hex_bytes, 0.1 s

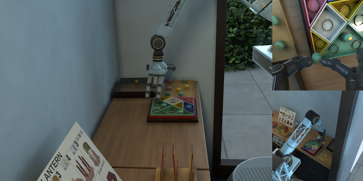R 82 673 1650, -3 100 -8, -35 -8 -93, 18, tips 0 -24 158, 30 108 170, 0 18 161, -30 109 169. Base. Camera 1551, -2 37 93, 100 6 0

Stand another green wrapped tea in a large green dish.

84596181E800800800F968008008008008117F28008008008007FA810800800800
